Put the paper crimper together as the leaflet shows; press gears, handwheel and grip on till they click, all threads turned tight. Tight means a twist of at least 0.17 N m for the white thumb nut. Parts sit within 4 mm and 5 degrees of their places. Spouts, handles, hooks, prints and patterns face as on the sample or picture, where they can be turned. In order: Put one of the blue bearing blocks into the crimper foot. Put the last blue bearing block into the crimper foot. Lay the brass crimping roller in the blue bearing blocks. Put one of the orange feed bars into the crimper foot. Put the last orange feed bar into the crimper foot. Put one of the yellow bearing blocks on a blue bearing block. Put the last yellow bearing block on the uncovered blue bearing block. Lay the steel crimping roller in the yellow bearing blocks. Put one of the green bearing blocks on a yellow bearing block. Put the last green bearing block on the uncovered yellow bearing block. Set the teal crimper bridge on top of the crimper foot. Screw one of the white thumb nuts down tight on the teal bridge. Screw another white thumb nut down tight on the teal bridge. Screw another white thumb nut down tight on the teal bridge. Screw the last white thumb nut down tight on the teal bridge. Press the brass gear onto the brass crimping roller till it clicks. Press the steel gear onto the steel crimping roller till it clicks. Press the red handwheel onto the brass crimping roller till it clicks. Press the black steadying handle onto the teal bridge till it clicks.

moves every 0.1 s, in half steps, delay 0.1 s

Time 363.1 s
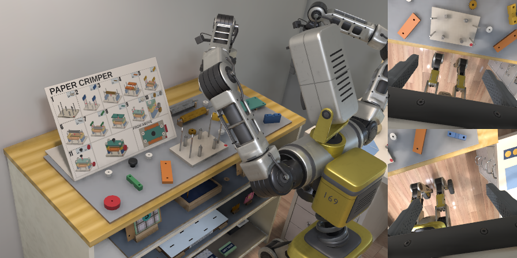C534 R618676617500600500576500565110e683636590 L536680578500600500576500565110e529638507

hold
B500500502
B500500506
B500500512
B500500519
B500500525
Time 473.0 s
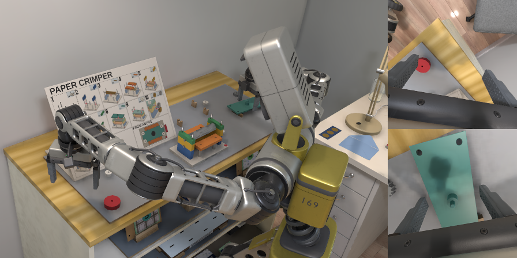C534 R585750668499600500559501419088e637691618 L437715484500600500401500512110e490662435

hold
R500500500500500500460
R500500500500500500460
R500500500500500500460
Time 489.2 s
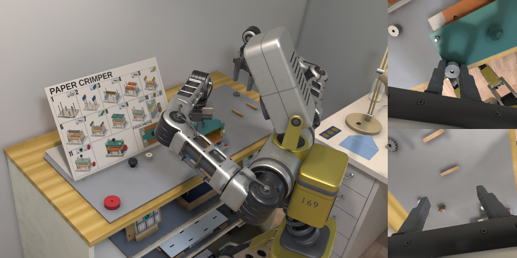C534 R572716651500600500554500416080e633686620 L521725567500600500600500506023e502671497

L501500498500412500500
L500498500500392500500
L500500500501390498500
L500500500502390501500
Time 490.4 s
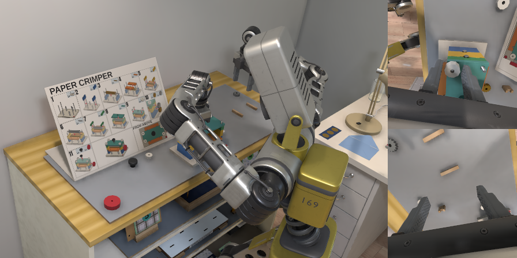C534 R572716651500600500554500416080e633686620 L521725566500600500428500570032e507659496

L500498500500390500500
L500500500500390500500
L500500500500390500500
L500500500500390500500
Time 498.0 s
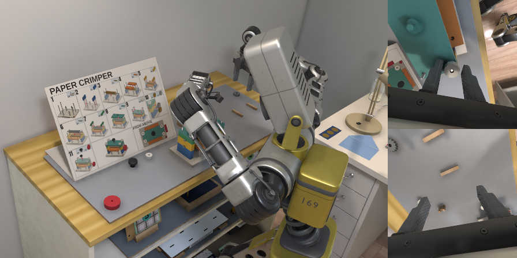C534 R572716651500600500554500416080e632686620 L521725566500600500540500409032e514651497

L498500499500400500500
L500498500500438500500
L500498500500486500468
L500500500500544500500
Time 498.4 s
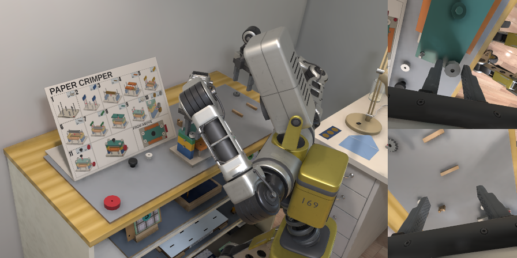C534 R572715651499600500554500416080e632686620 L521725566500600500583500445032e517648498

L500502500500588500500
L500502500500606500500
L500502500500610500500
L500502500500612500500
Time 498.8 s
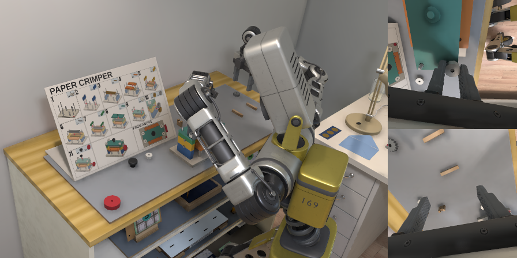C534 R572715651499600500554500416080e632686620 L521725566500600500524500403023e512653497

L500502500500612500500
L501502498500610500500
L501502498500610500500
L501502498500610500500e487518499
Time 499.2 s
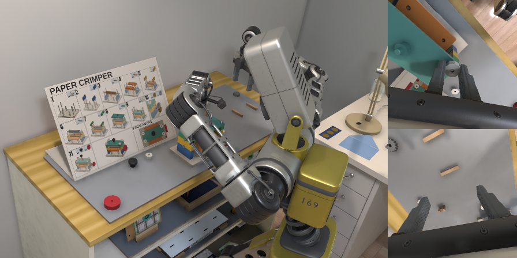C534 R572716651499600500554500416080e632686620 L521725567500600500453500412023e507658496

L501502498500610500500
L501502498500610500500
L501502498499612502500
L501502498499612502500
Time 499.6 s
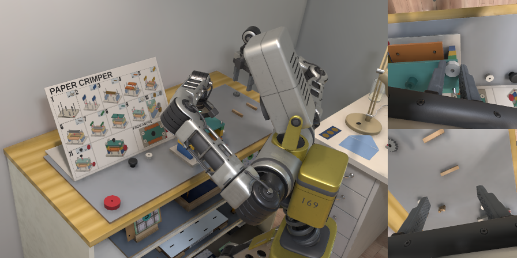C534 R572716651500600500554500416080e632686620 L521725567500600500403500475023e505662496

L501502498499606502500
L500502500499580502500
L500502500499552502500
L500502500499538502500
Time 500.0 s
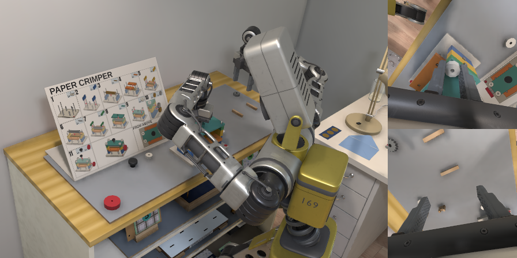C534 R572715651499600500554500416080e632686620 L521725567501600500411500545023e503666497

L500502500499536502500
L500502500501536503500
L500502500501542503500
L500502500501568503500
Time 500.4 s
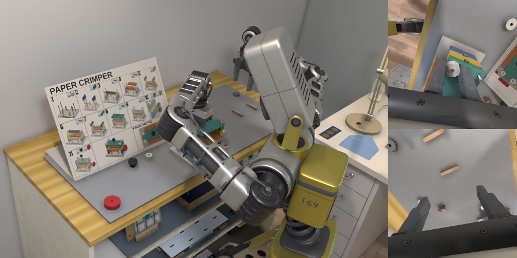C534 R572716651499600500554500416080e632686620 L521725567501600500424500565023e503667497

L500502500501594503500
L500502500502608501500e496506498
L500502500502610501500
L500502500502610501500
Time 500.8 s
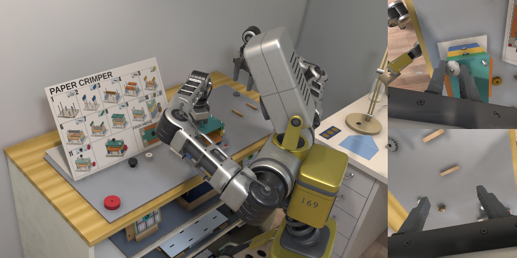C534 R572715651499600500554500416080e632686620 L521725566501600500485500599023e502669497

L500502500502610501500
L500502500502612501500
L500502500502612501500
L500502500503610499500
